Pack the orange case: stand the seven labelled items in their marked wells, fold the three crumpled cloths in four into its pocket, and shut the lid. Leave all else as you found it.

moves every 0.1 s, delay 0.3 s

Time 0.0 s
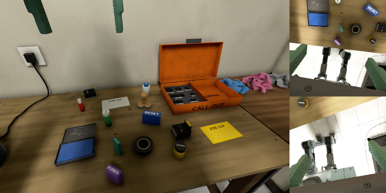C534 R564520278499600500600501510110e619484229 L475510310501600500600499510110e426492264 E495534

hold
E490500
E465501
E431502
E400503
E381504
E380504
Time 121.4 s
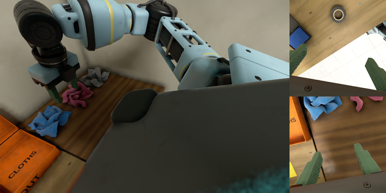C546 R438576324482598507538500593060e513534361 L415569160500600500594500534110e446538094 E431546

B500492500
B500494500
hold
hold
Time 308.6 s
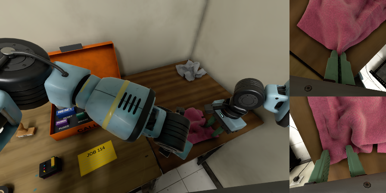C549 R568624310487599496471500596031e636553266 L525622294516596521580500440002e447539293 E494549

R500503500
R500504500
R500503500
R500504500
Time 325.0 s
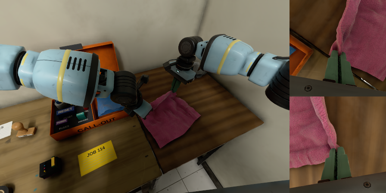C549 R535614356484598488440500580002e592552301 L501614324523594526574500433002e421531290 E494549

R511499488501500499500 L510498490498491502500
R511501488 L510502489498492502500
R511503488 L510503489498492501500
R511504488500501499500 L510504490498492501500
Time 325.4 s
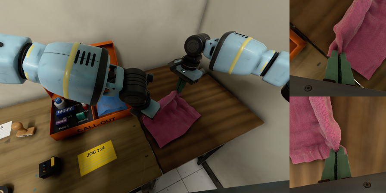C549 R540610351485598488440500580002e599550299 L505610320518595525582500442002e427527291 E494549

R511504488e514497492 L510504490498493501500
R511505489 L510505490499494501500
R511506489501500500500 L510506490499494501500
R510508489501501499500 L509508490498493501500
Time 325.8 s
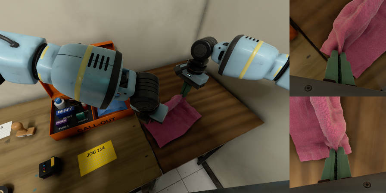C549 R545611346487599490440500580002e606551295 L509611316513596524588500453002e433527291 E494549

R510508490 L508508490498493500500
R509509490 L508509490499494500500
R508511490 L507511491499494501500
R508511491500500499500 L507511492499495501500
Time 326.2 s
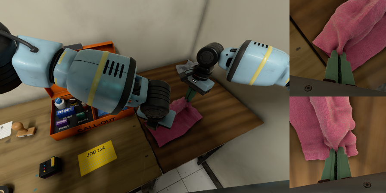C549 R549614341488599491441500581002e611551292 L513614311509597522593500462002e440528292 E494549

R507511492500501499500 L506510493499496500500e511504500
R506509493 L505509494499496500500
R505506494 L504507495499497500500
R503504496 L503505496499498500500
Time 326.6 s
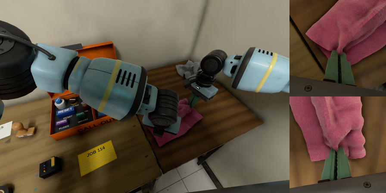C549 R553619337488599491441501581002e615553289 L517619308506597521595501470002e445531293 E494549

hold
R500501500 L500501500
hold
hold
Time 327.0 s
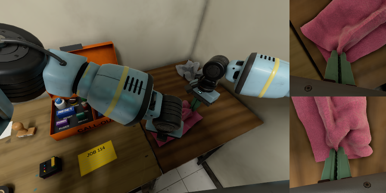C549 R555622335489599491442501581002e617554287 L519622305505598520597500474002e448533293 E494549

R501501499501500499500 L500501499498500501500
R502503498502501498500 L500502499496500501500
R503504497503501497500 L501503498493500502500
R504505496503501497500 L501504497491500502500
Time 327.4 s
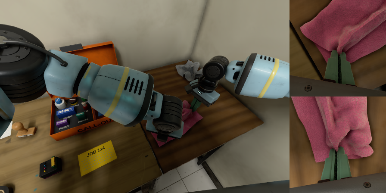C549 R555622335489599491442501581002e617554287 L519623305505598520597500475002e448533293 E494549

R504504497502501497500 L501504498493500502500
R502503497501501498500 L500503499496500501500
L500501499498500501500
hold
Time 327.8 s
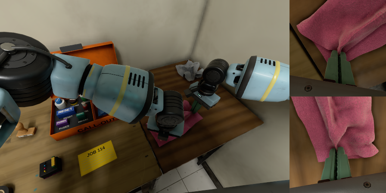C549 R557624333493600495443500582002e619554286 L519624304503600509597500475002e448536293 E494549

hold
hold
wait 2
L500502500
L500503500
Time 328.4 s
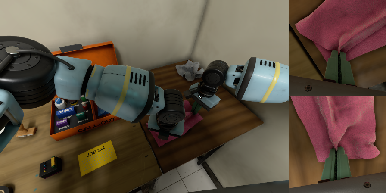C549 R557625333494600496444500583002e619554286 L519624304501600507597500474002e449538293 E494549

L500503500
L500503500
L500503500
L499503500
L499503500
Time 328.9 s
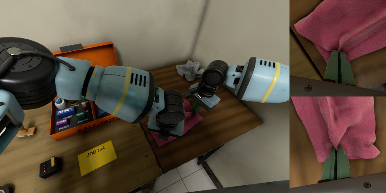C549 R557625333494600496444500583002e619554286 L519625304501600507597500474002e449538293 E494549

L500503500
L500503500
L500500500
hold
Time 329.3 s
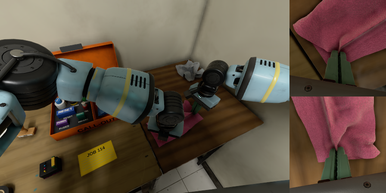C549 R557625333494600496444500583002e619554286 L519627304501600507597500474002e449539293 E494549

hold
hold
hold
hold
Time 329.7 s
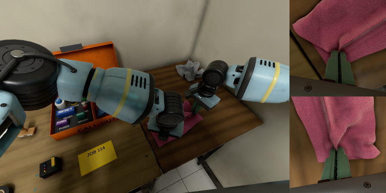C549 R557625333494600496444500583002e619554286 L519627304501600507597500474002e449539293 E494549

hold
R500502500
R500503500
R500503500
R500503500
R500503500
R500503500
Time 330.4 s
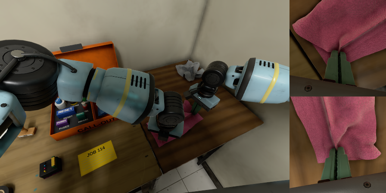C549 R557625333494600496444500583002e619554286 L519627304501600507597500474002e449539293 E494549

R500502501
R500500500 L500500500
hold
hold
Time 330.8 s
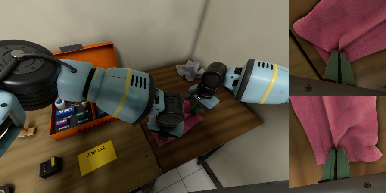C549 R557626333494600496444500583002e619555286 L519627304501600507597500474002e449539293 E494549

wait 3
R500500500500500500510 L500500500500500500510
R501500500
R503500498 L499500498500500500507
R503500497
R502500498500500500505 L500500499500500500508
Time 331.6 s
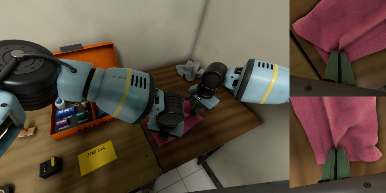C549 R557626333494600496444500583008e619555286 L519627304501600507597500474009e449539293 E494549

L500501499
R501501499500500500505 L500501498500500500507
R502501498 L499501497
R502501498500500500505 L499501498500500500507
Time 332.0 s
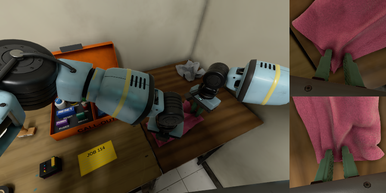C549 R558626332494600496444500583017e620555285 L519627304501600507597500474024e449539293 E494549

R502501498 L500501498
R502500498500500500505 L500500498500500500508
R502500498 L500500498
R502501499 L499501499
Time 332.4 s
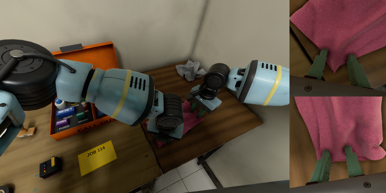C549 R558626331494600496444500583027e620555285 L519627303501600507597500474038e449539293 E494549

R501501499 L499501499
hold
hold
R501500500500500500503 L500499500500500500493
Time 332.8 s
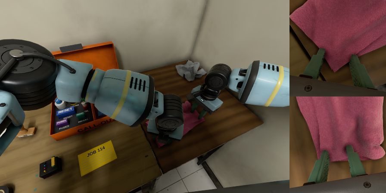C549 R559626331494600496444500583032e621555284 L518627302501600507597500474046e449539293 E494549

R500494500500501500503 L500493500500501500500
R500487500500503500500 L500487500500504500493
R499483499500507501500 L501483501501509499500
R499483498499511502500 L501482503502514498500
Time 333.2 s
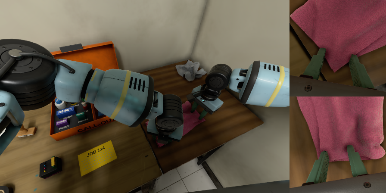C549 R560626330494600496444500583035e621555284 L518627302501600507597500474040e449539293 E494549

R498486495499514502500 L501484507502517498500
R496490493499515502500 L502488509501518499500
R496494491500515502500 L503492512501518499500
R496496491500515502500 L504494512501518498500e497499500
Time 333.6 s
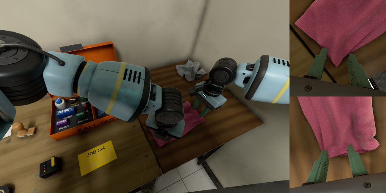C549 R559619330492600497455499589035e623553283 L519619303505600508591499459038e446536293 E494549

R496497491500515502500 L503496511501517498500
R496498492500515503500 L502497510502517498500
R496499492499515503500 L503497510502518498500
R496498492499514502500 L503497510501518499500
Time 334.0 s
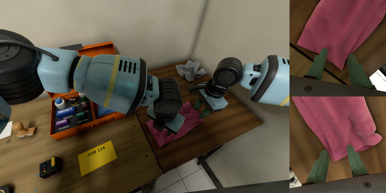C549 R557617326489599499477499597035e625552280 L520616308509599508577498436038e444535293 E494549

R497498493500514502500e505497495 L503497509501518499500
R497498493500515503500e506497494 L503497509501518498500
R496499492500515502500 L503497509501518498500
R495499493500514502500 L502498509500518498500
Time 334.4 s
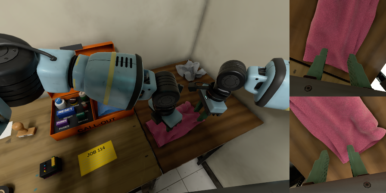C549 R556616323485599501499499600035e627552278 L521615312513599507557498418038e442537293 E494549

R495499493500514502500 L503499509500518498500e500504500
R496500493500514502500 L503500509501518499500
R495501494501514502500 L504500508501518499500
R494501494501514502500 L504500508500518498500
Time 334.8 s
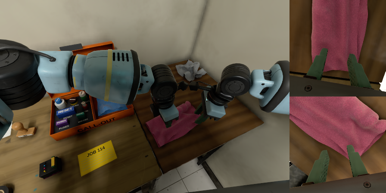C549 R554615320482598505521499598035e629552276 L522613316518598504533497406038e441539293 E494549

R493501494500514502500 L503500508500518498500
R493501495500514502500 L503501508501518499500
R492502495501513503500 L504503508501518499500
R492503495501514503500 L504502508500518498500
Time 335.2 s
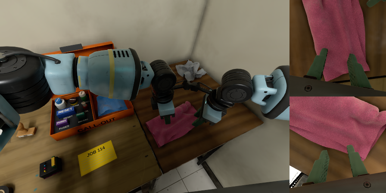C549 R552616317481598510542498591035e630553274 L524613320521598499506498400038e442542294 E494549

R492503495501514502500 L504503507500518498500
R491503496501513501500 L504503507500518499500e512505499
R491503496501513501500 L504504507500518499500
R492503496501513502500e495501505 L504503508500518499500
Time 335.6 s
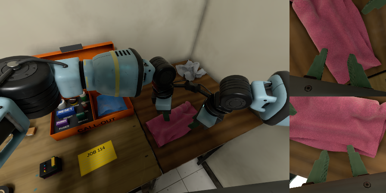C549 R549617315480597516560499580035e630554274 L525614323522597494479498402038e445546294 E494549

R491503495501513502500 L504504508500518499500
R491503496501513502500 L504503507500518499500
R492503496501511501500 L503503506500516499500
R494502497501510501500 L503502506500513499500
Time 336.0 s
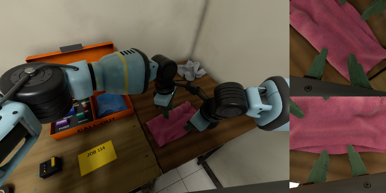C549 R545618313482596521575500567035e628556276 L527616326521597488453499412038e450549293 E494549

R495502497501508501500 L502502504500510499500
R497502498501505501500 L502502503500507500500
L501501502500504500500
R500500499500501500500
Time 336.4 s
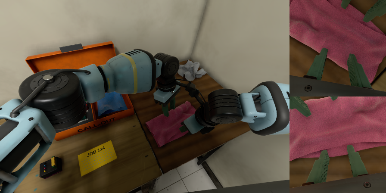C549 R542619311484595525585500553035e626558279 L528617329519597483435499424038e457553291 E494549

hold
hold
R499503502500499500500
R498506503500498500500
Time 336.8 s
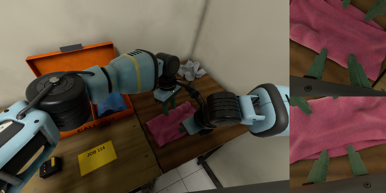C549 R541619311484595527587500550035e625559279 L529617330519596481431500428038e460553291 E494549

R498509503501497500500
R498511504501496500500
R498509504
R499505503501498500500
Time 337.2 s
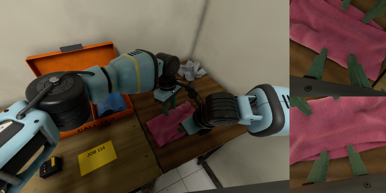C549 R540621312484595527586500552035e625559279 L529617330519597482431500428038e460553291 E494549

R499502501
hold
hold
hold
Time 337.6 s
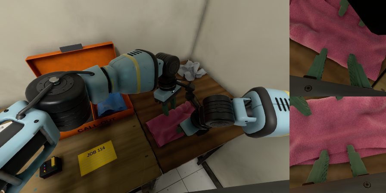C549 R540624313483595527583499555035e624561279 L529617330519597482431500428038e460553291 E494549

R500501500
R501502500
R500503500
R500504500
R500504500
R500503500
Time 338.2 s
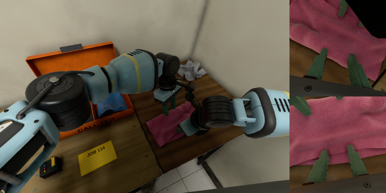C549 R540625313483595527583499555035e624561279 L529617330519597482431500428038e460553291 E494549

R500503500
R500503500500500500497
R500500500
hold
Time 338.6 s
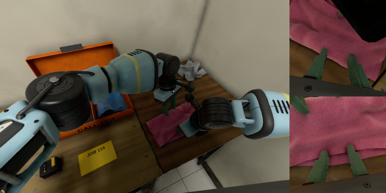C549 R540626313483595527583500555035e624562279 L529617330519597482431500428038e460553291 E494549

hold
hold
hold
hold
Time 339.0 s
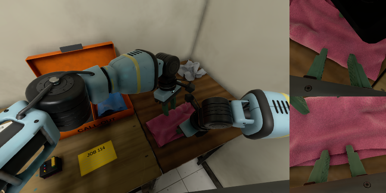C549 R540626313483595527583500555032e624562279 L529617330519597482431500428038e460553291 E494549

R500500500500500500493
R500501500
R500502500
R500502500
R500503501500500500493
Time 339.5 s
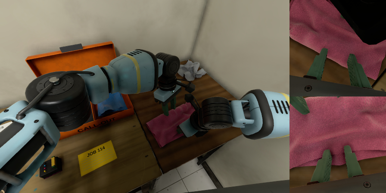C549 R540626313483595527583500555025e624562279 L529617330519597482431500428038e460553291 E494549

hold
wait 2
R500503500499500500494
hold
R500503500500500500495
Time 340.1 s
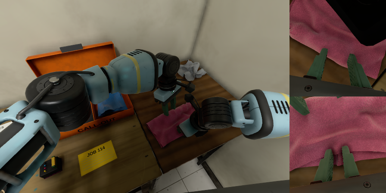C549 R540626313482595527583500555018e624562280 L529617330519597482431500428038e460553291 E494549

hold
R500504500500500500497
hold
R501503500
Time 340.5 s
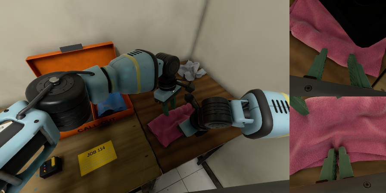C549 R540626313482595527583500555006e624562280 L529617330519597482431500428038e460553291 E494549

hold
hold
R501504500499500500504
hold
hold
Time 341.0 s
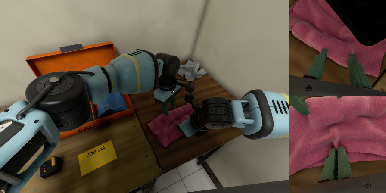C549 R539626313482594527583500555003e624562279 L529617330519597482431500428038e460553291 E494549

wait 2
R501502500 L500501500
R501500499 L501502500
R501497499 L501503501500501500500
R501494498500501499500 L502504500501502501500
R501492498 L502504499
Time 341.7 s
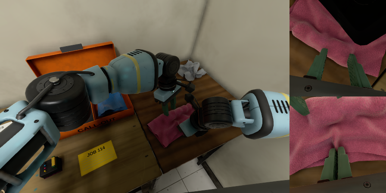C549 R540626313482595527583500555004e624562279 L529617330519597482431500428038e460553291 E494549

R500492498 L502504500501501500500
R500492498 L501505501500501500500
R500492499 L501505500500501500500
R501494499 L502503499
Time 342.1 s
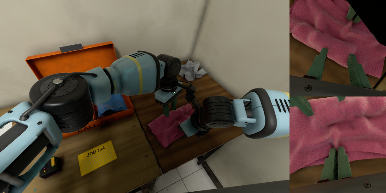C549 R540624312483595527584500555003e624561279 L529619329517597482430500429038e462554290 E494549

R500497499 L501501500501501500500
hold
hold
R500500500
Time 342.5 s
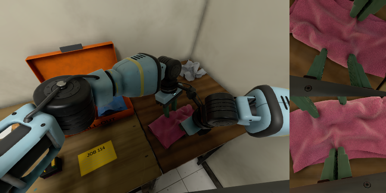C549 R540621312483595527584500555003e625560279 L530621329517597482429500430038e463555290 E494549

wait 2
Le501504500
Le500509499
Le500512499
Le501511499
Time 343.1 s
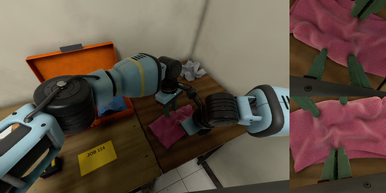C549 R540621312483595527584500555003e625560279 L530621330517597483428500431038e463555290 E494549

Le501511498
L501502499500501501500
L502504497
L502504497501502501500
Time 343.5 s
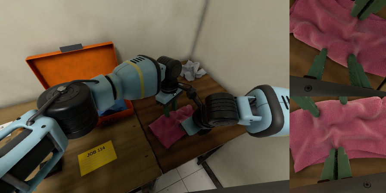C549 R540621312483595527584500555003e625560279 L530621330517597483428500431038e463559289 E494549

L501504497501503501500
L501505497501503501500
L502505497501503501500
L502504497501502501500
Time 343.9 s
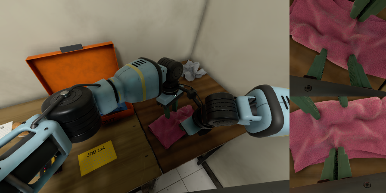C549 R540621312483595527584500555003e625560279 L530622329516597483427500432038e464562288 E494549

hold
L500501499500501500500
hold
hold
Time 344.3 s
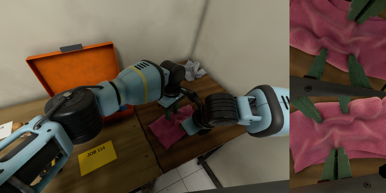C549 R540621312483595527584500555003e625560279 L531624327513598484424500435038e465562288 E494549

hold
L500501500
L500502500
L500503500
L500504500
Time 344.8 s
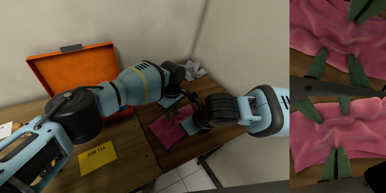C549 R540621312483595527584500555003e625560279 L531624327513598484424500436038e465562288 E494549

L500504500
L500503500
L500503500
L500504500
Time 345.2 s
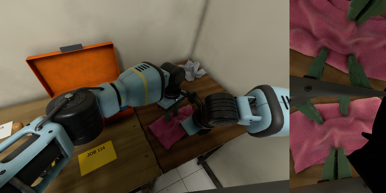C549 R540621312483595527584500555003e625560279 L531626327513598484424499436038e465563288 E494549

L500503500
L500502500
L500500500
hold
